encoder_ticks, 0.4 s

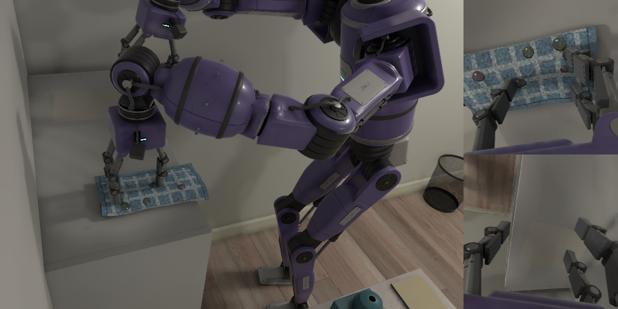R joints 105 23 -44 72 65 -107 137, 645 111 1188, 22 6 -97, 94 25 23, 89. L joints 83 66 -44 66 80 -101 -59, 662 380 1081, 0 0 -100, 97 24 0, 80. Torso joints 493. Camera 647 1003 1646, -21 -77 -61, -98 16 13
3237,2309,1542,2863,2793,827,3612,89,2988,2800,1545,2804,2957,895,1373,80,493

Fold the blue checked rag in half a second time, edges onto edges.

3239,2309,1543,2861,2793,827,3611,90,2898,2959,1602,3122,2978,981,1536,77,492
